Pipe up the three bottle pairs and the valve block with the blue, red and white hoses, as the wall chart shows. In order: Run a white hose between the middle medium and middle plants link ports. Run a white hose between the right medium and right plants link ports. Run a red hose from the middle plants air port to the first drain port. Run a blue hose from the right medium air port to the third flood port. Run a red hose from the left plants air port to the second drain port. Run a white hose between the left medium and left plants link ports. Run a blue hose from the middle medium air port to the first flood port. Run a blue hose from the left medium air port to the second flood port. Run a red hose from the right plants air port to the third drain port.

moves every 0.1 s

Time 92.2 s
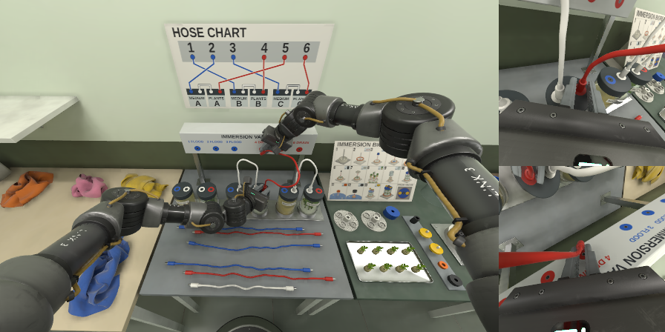C545 R511626400456584532412453501012e577550330 L514653373552538577583499445021e417603314 E500545

hold
hold
hold
hold
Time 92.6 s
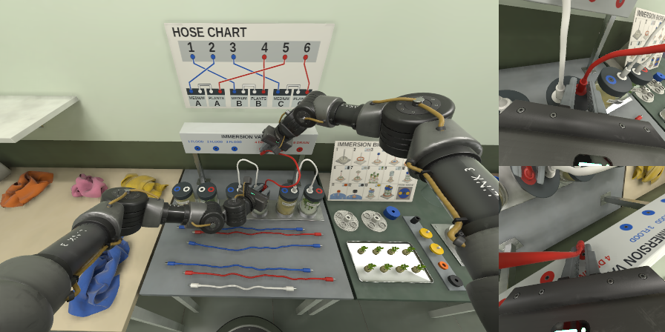C545 R511626400456584531412453502012e577550329 L514653373552539577583498445021e417603314 E500545

hold
hold
hold
hold
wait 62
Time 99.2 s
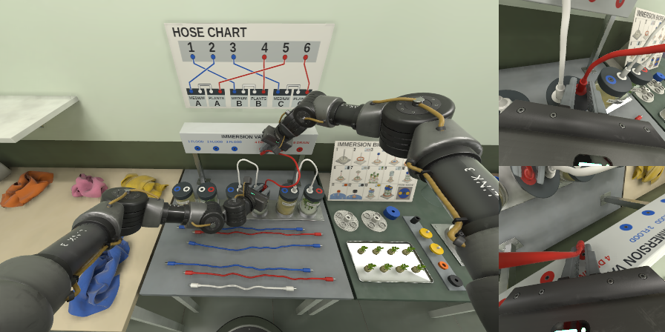C545 R511626400456584531412453502012e577550329 L514653373552539577583498445021e417603314 E500545

hold
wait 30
R502493489e511490497 L495496492500500501500
R505485479 L490493485e486497500
R511476473 L486491480500501501500
